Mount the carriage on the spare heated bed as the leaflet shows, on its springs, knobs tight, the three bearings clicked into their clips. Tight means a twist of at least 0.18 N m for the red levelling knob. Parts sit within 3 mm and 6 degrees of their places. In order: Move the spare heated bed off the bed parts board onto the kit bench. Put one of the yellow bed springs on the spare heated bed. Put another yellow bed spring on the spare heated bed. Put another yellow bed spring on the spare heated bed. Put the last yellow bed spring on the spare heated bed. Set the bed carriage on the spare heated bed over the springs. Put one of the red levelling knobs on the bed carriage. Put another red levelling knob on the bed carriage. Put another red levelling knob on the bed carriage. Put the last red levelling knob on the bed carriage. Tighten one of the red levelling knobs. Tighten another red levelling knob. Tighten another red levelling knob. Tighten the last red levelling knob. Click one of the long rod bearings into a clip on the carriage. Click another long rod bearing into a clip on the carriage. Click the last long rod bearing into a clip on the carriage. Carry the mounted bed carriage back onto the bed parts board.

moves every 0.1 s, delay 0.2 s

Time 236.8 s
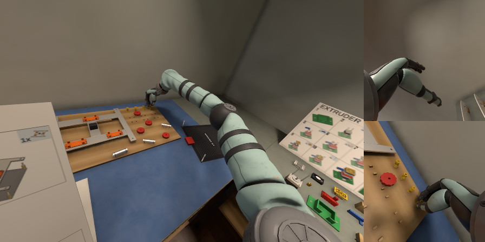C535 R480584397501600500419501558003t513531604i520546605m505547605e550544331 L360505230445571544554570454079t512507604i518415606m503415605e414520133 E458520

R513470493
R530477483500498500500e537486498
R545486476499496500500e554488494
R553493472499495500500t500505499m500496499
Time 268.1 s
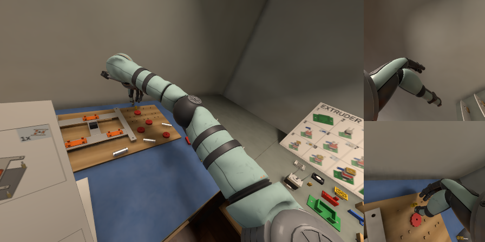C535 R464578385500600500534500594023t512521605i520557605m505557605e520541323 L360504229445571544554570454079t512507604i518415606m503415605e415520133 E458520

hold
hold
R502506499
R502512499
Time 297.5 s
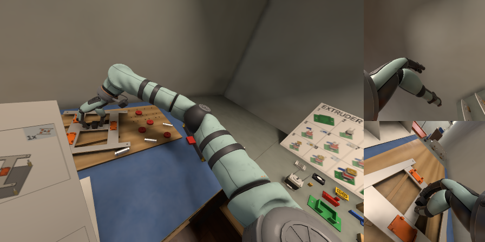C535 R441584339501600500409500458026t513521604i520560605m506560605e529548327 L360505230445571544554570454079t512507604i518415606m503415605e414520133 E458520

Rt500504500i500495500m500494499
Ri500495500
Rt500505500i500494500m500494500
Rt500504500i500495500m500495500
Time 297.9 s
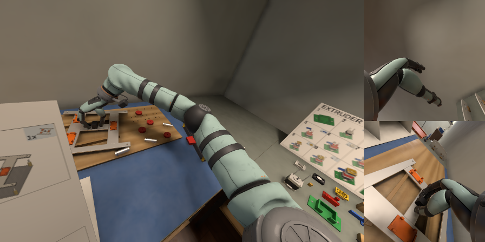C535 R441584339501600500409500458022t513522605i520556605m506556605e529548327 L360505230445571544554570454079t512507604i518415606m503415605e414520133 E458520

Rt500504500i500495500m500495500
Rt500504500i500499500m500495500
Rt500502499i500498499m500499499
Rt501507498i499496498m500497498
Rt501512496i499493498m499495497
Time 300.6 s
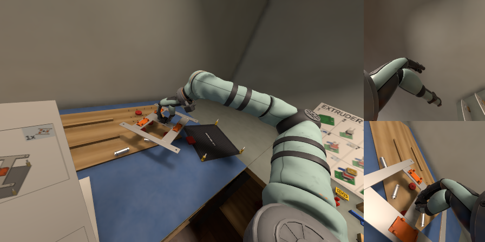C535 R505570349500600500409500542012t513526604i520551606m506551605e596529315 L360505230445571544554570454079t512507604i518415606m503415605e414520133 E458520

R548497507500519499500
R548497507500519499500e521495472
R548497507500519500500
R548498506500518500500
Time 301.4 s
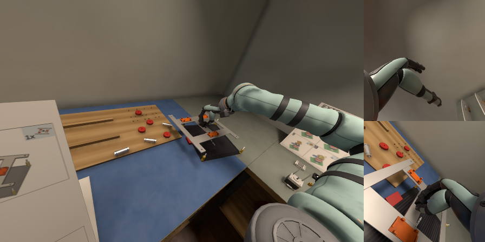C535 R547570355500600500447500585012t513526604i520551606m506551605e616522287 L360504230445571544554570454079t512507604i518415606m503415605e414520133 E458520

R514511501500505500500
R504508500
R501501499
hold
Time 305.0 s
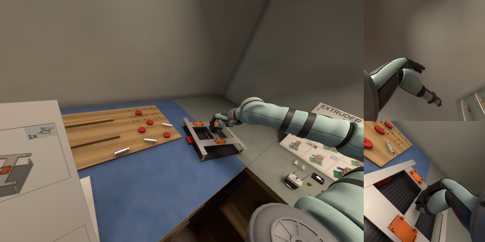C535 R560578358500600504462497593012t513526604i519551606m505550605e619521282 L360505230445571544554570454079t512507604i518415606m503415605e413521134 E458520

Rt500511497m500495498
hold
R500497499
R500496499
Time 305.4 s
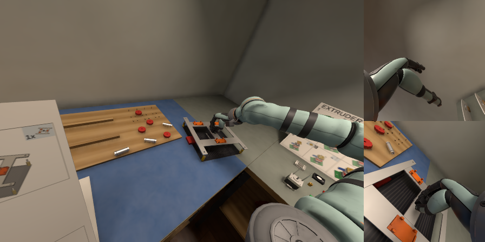C535 R560578358500600504462497593012t513526604i519551606m505550605e619521281 L360504230445571544554570454079t512507604i518415606m503415605e414520134 E458520

R501495498500499500500
R501494498
R501495499501498500500
hold
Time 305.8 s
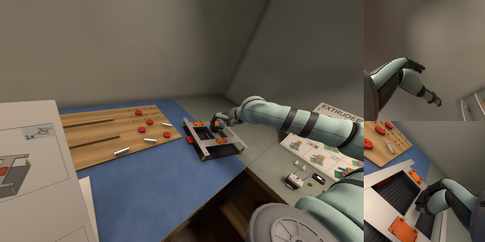C535 R561577358500600503461497592012t512526604i519550606m505550605e619521280 L360504230445571544554570454079t512507604i518415606m503415605e414520134 E458520

R501498499500498501500
hold
R501497499500500500500
hold
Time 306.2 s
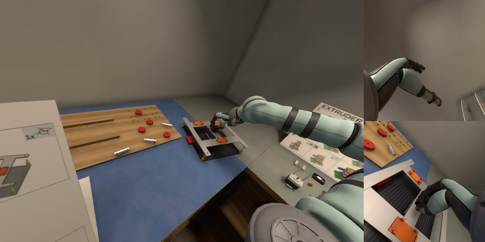C535 R561577358499600504459496591012t512526604i519550606m505550605e619521280 L360504230445571544554570454079t512507604i518415606m503415605e414520134 E458520

hold
hold
hold
R501498498
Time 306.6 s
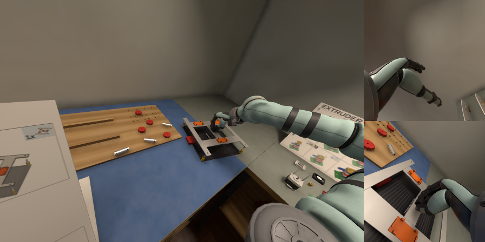C535 R561577358500600504459496591012t512526604i519550606m505550605e619521280 L360504230445571544554570454079t512507604i518415606m503415605e414520134 E458520

hold
hold
hold
hold
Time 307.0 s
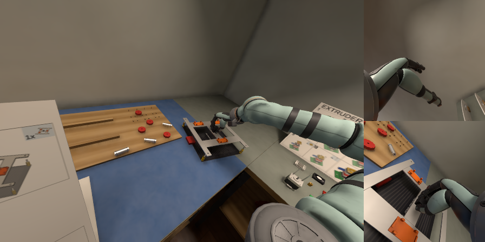C535 R561577358500600504459496591012t512526604i519550606m505550605e619521280 L360504230445571544554570454079t512507604i518415606m503415605e414520134 E458520

hold
hold
hold
hold
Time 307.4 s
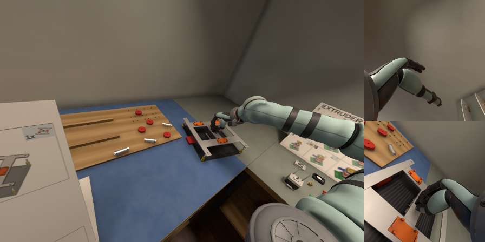C535 R561577358500600504459496591012t512526604i519550606m505550605e619521280 L360504230445571544554570454079t512507604i518415606m503415605e414520134 E458520

hold
hold
R500497499500501500500
hold
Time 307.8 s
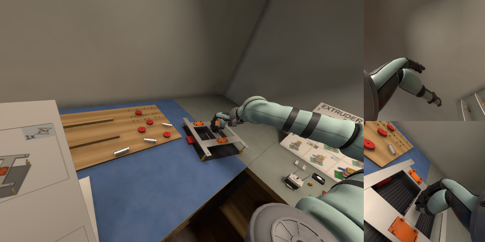C535 R561577358500600504459496591012t512526604i519550606m505550605e619521280 L360504230445571544554570454079t512507604i518415606m503415605e414520134 E458520

R500498500500501500500
R500498500500502500500
hold
hold
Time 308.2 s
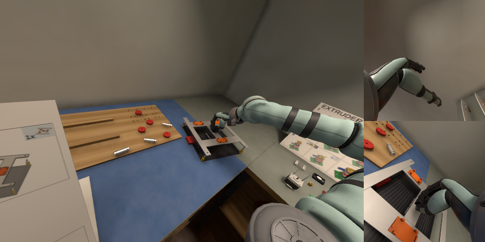C535 R561577358500600504461497592012t512526604i519550606m505550605e619521280 L360504230445571544554570454079t512507604i518415606m503415605e414520134 E458520

R500498499
R500499499
hold
R501499499
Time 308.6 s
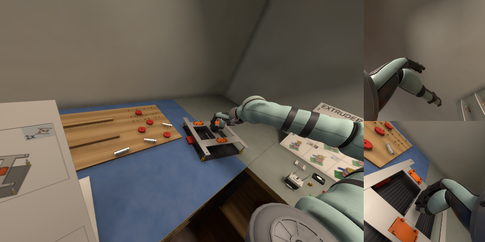C535 R561577358500600504462497592012t512526604i519550606m505550605e619521280 L360504230445571544554570454079t512507604i518415606m503415605e414520134 E458520

R501500499
R501501498
R500501498
R500502499
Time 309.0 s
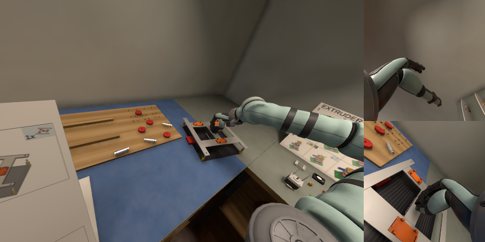C535 R561578358500600504462497592012t512526604i519550606m505550605e619521281 L360504230445571544554570454079t512507604i518415606m503415605e414520134 E458520

R500503499
R500503499
R501502499
R501502499
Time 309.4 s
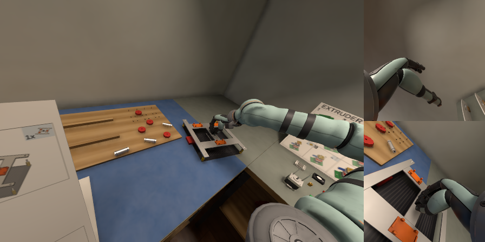C535 R561580358500600504462497592012t512526604i519550606m505550605e619521281 L360504230445571544554570454079t512507604i518415606m503415605e414520134 E458520

R500501499
hold
hold
R501498499t500510497i500495498m500496498
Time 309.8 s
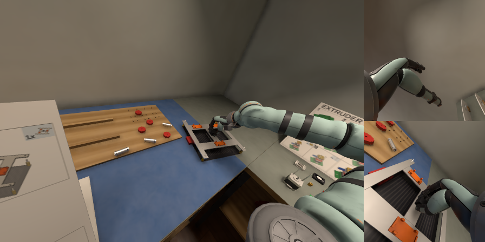C535 R561582358500600504462497592012t512526604i519550606m505550605e618521281 L360504230445571544554570454079t512507604i518415606m503415605e414520134 E458520

Rt500504499i500498499m500498499
Rt500499500i500501500m500501500
Rm500501500
R500498499t500498500i499502500m500502500
Rt500498500i500502500m500502500
Rt500495500i500505500m500505500
Rt500491500i500510500m500510500
Rt501490500i500512500m500512500
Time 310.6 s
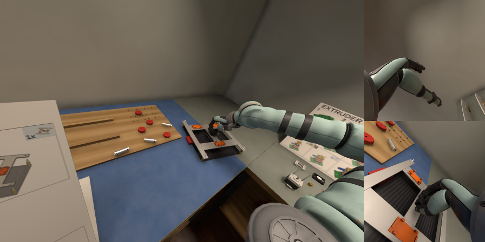C535 R561582358500600504462497592017t512524605i519553606m505553605e618521282 L360505230445571544554570454079t512507604i518415606m503415605e414520134 E458520

hold
hold
hold
hold
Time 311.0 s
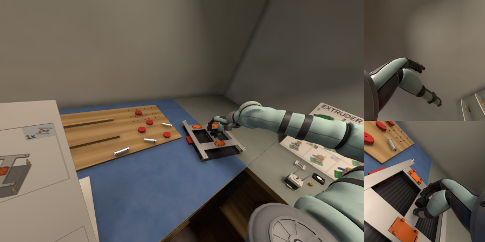C535 R561582358500600504462497592037t513514605i519564606m505564605e618521282 L360505230445571544554570454079t512507604i518415606m503415605e414520134 E458520

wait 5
R501497499
R501492499
R500486499
R490482497500499500500
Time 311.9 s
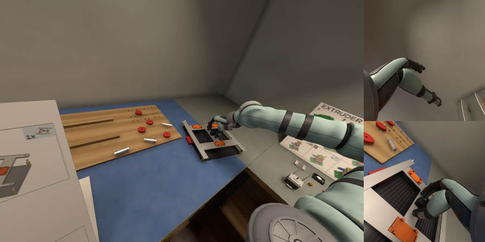C535 R561581358500600504462497592040t513513605i520566606m505566605e618521281 L360505230445571544554570454079t512507604i518415606m503415605e414520134 E458520

R478480494500498500500
R463485491499497500500e492504521
R450493489499496500500e487507533
R444498488499496500500e482508540
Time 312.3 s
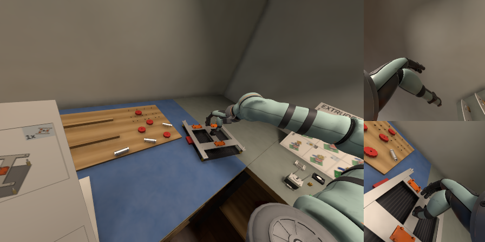C535 R554574357500600503460497591040t513513605i520566606m505566605e618520283 L360504230445571544554570454079t512507604i518415606m503415605e413521134 E458520

R444499488499496500500
R444498488499495501500
R445498487499495501500
R452505488500496501500
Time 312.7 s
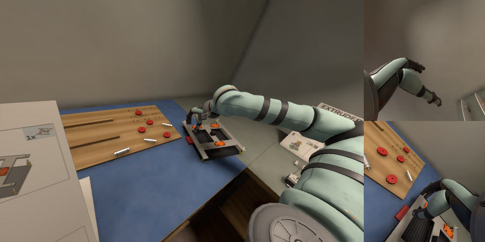C535 R529574352501600501454499589040t513513605i520566606m505566605e610524298 L360505230445571544554570454079t512507604i518415606m503415605e414521134 E458520

R461513491500497501500
R477516494
R492515497
R500509499
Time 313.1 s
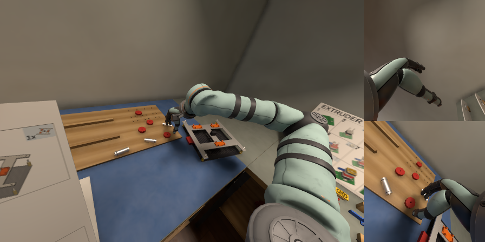C535 R510578347500600500449500586041t513513605i520566606m505566605e597530315 L360505230445571544554570454079t512507604i518415606m503415605e414520133 E458520

hold
hold
hold
R500499499
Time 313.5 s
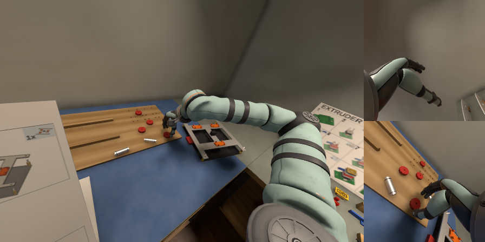C535 R509581347499600500449499586041t513513605i520566606m505566605e595532317 L360505230445571544554570454079t512507604i518415606m503415605e414520133 E458520

hold
R501503500
R500509500
R500512500
R500512500
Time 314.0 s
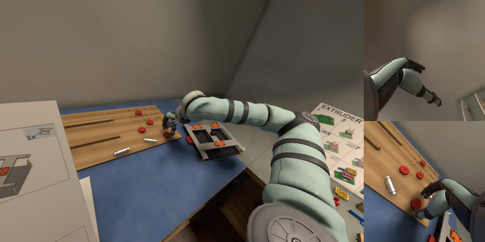C535 R509583347499600500449499586041t513513605i520566606m505566605e595532317 L360505230445571544554570454079t512507604i518415606m503415605e414520134 E458520

R501507499
hold
hold
hold
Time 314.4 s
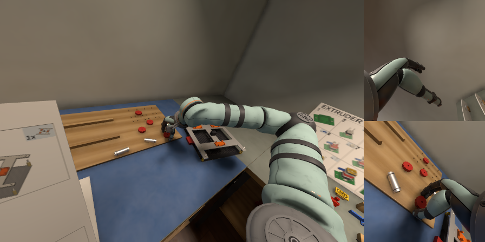C535 R508587347499600500449499586041t513513605i520566606m505566605e595534317 L360505230445571544554570454079t512507604i518415606m503415605e414520133 E458520

hold
R500499500
R501499501
hold
hold
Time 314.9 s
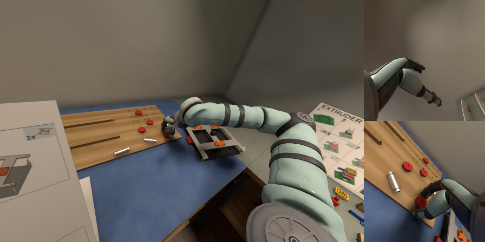C535 R508587348499600500449499586041t513513605i520566606m505566605e595534317 L360505230445571544554570454079t512507604i518415606m503415605e414520133 E458520

hold
Rt500506500i500495500m500495500
Ri500494500
Rt500506500m500495500
Rt500505500i500494500m500495500
Rt500504500i500494500m500495500
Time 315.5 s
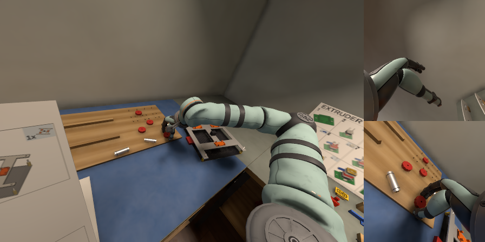C535 R509587348499600500449499586033t513516605i520562606m505562605e595534317 L360505230445571544554570454079t512507604i518415606m503415605e414520133 E458520

Rt500499500i500498500m500495500
Rt500501499i500497499m500499499
Rt500507499i500496499m500499499
Rt501512498i500495499m500498499
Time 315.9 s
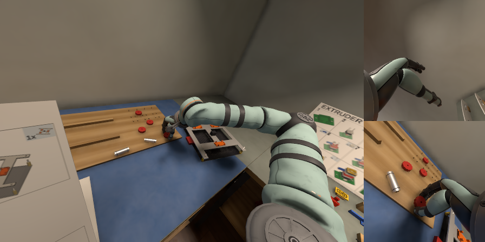C535 R508587348499600500449499586027t513519605i520558606m505558606e595534317 L360505230445571544554570454079t512507604i518415606m503415605e414520133 E458520

Rt501511498m500497499
R500498499i499494499
Rm500496499
R501495499
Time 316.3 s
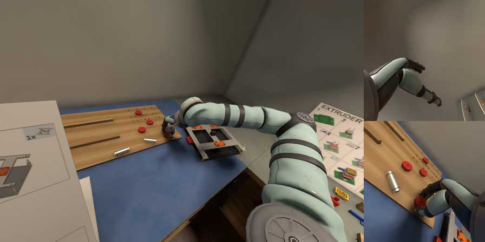C535 R508587348499600500449499586025t513520605i520558606m505558605e595534317 L360505230445571544554570454079t512507604i518415606m503415605e414520133 E458520

R501487499
R501478499
R501469499
R506465503
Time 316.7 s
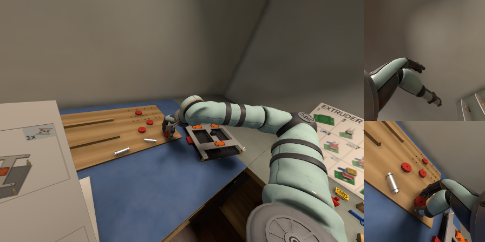C535 R508585348499600500449499586025t513520604i520558606m505557605e595533317 L360505230445571544554570454079t512507604i518415606m503415605e414520133 E458520

R520468512
R535476522
R547487529
R553495533
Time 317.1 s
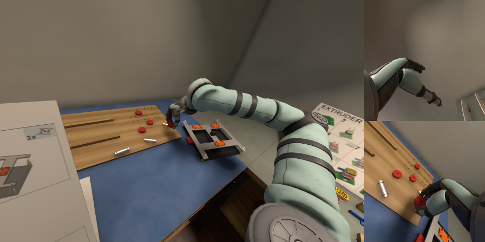C535 R512572350499600500449499586025t513520604i520558606m505557605e598529314 L360505230445571544554570454079t512507604i518415606m503415605e414520133 E458520

R555498535e517495479
R556499535
R555499535
R555499535
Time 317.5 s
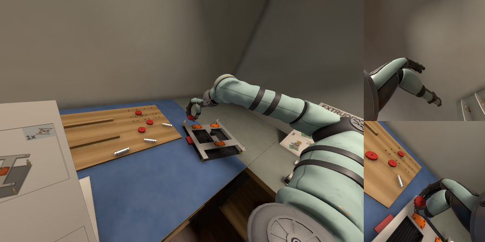C535 R534569364499600500449499586025t513520604i520558606m505557605e608525302 L360505230445571544554571454079t512507604i518415606m503415605e414520134 E458520

R556499535
R555499534
R551500531
R541503525
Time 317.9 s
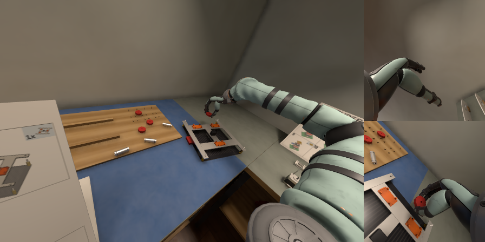C535 R559569380499600500449499586025t513520604i520558606m505557605e611524298 L360504230445571544554570454079t512507604i518415606m503415605e414520134 E458520

R524509515
R509511505
R502506500
hold
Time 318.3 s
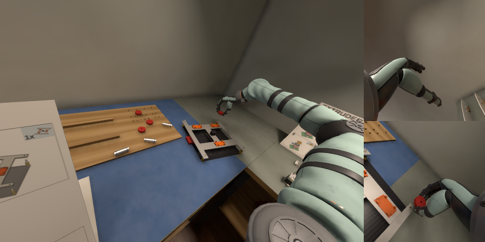C535 R576571391499600500449499586025t513520604i520558606m505557605e609526301 L360504230445571544554570454079t512507604i518415606m503415605e413520133 E458520

hold
hold
hold
hold
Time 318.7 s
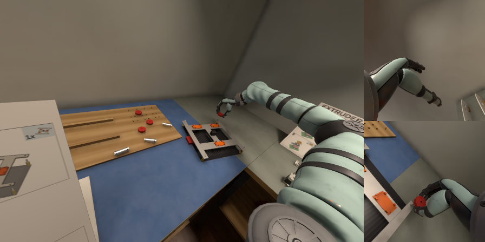C535 R577573392499600500449499586025t513520604i520558606m505557605e609526301 L360504230445571544554570454079t512507604i518415606m503415605e414520133 E458520

R499498498
hold
Rt502509498
hold
hold
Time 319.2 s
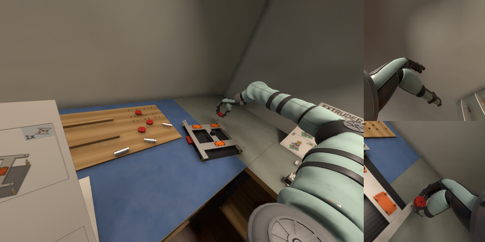C535 R576573391500600500449499586025t513520604i520558606m505557605e609526301 L360504230445571544554570454079t512507604i518415606m503415605e414520133 E458520

hold
hold
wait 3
R500503500
R499508501
